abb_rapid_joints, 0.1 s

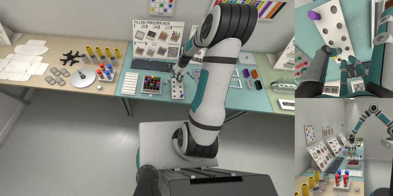R joints 9 36 110 1 34 -20, 552 -72 92, 0 0 -100, 98 20 0, 27, tips 0 -22 147, 113 -37 129, 13 17 147, -13 17 147, -112 -37 129. Torso joints 779. Base. Camera 6 184 855, 45 -2 -89, -5 -100 0
MoveAbsJ [8.6,36.1,110.2,0.5,33.8,-20.5], vmax, fine, tool0;
g_MoveTo 27.0;
Set_thumb [0.0,-21.5,147.1];
Set_index [112.6,-36.8,129.3];
Set_middle [12.7,17.4,146.7];
Set_ring [-12.8,17.3,147.1];
Set_little [-112.4,-36.6,129.4];
Set_torso [779.5];
Set_base [0.0,0.0,0.0];

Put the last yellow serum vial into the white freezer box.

MoveAbsJ [12.2,38.5,107.1,0.6,34.5,-8.4], vmax, fine, tool0;
g_MoveTo 27.1;
Set_thumb [0.0,-21.6,147.1];
Set_index [112.1,-36.6,129.2];
Set_middle [12.6,17.2,146.7];
Set_ring [-12.3,17.0,147.1];
Set_little [-112.3,-36.3,130.4];
Set_base [0.1,0.0,0.0];
